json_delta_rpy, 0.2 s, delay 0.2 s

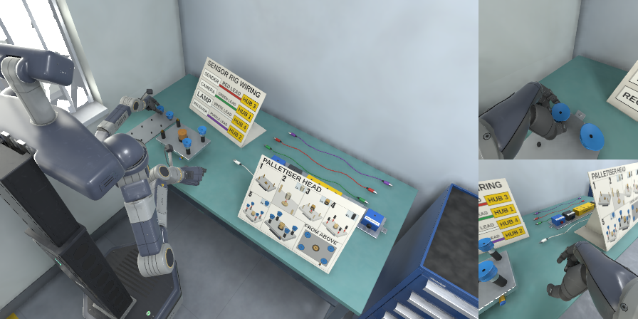R 379 -220 114, 56 33 -76, 48 -88 -3, 32, tips 15 14 124, 16 79 125, 6 43 74, -10 40 66, -21 39 60. L 687 218 43, 45 -41 -79, -67 -74 0, 19, tips 15 -22 124, 17 -69 125, 6 -43 71, -10 -40 63, -21 -39 56. Base. Camera -296 -754 1176, 59 29 -76, 48 -88 4

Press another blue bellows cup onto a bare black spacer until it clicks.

{"left": {"position": {"x": -1.3, "y": -3.1, "z": 29.0}, "rotation": {"roll": 0.0, "pitch": 0.1, "yaw": -0.5}, "grip": 0.04, "middle": {"middle_x": 0.0, "middle_y": 0.0, "middle_z": -1.7}, "ring": {"ring_x": 0.0, "ring_y": 0.0, "ring_z": -1.0}, "little": {"little_x": 0.0, "little_y": -0.2, "little_z": -1.1}}}
